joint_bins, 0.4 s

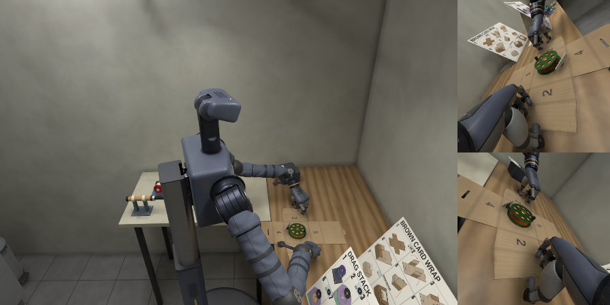R joints 21 44 -66 102 21 -29 23, 422 -109 0, 10 10 -99, 71 69 14, 26, tips 15 18 107, 16 74 108, 6 44 74, -10 40 66, -21 39 60. L joints 25 25 -26 64 78 -69 -83, 519 188 1, 2 -13 -99, -18 98 -13, 25, tips 16 -19 106, 17 -75 108, 6 -43 75, -10 -40 66, -21 -39 59. Torso joints 837. Base. Camera -96 -982 1192, 18 83 -52, 97 -25 -6

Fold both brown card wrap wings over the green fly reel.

129 130 130 136 128 122 129 67 129 128 128 128 128 128 128 128 128 128 128 128 128 128 128 125 131 128 142 126 126 138 66 128 128 128 128 128 128 128 128 128 128 128 128 128 128 128 128 128 128 128
